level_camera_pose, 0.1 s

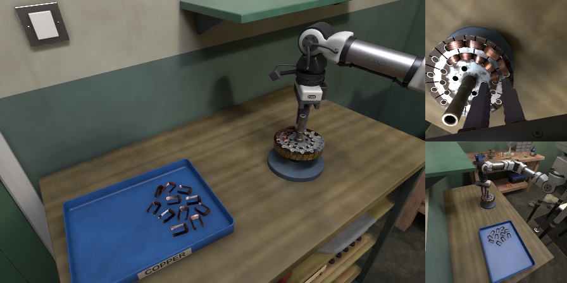R 226 408 647, -1 100 0, 10 0 99, 17. Base. Camera 522, -3 58 81, 100 5 0
R556602412499600500510500599017 B500500500

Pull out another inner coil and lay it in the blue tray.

R557606412500600500510500599017
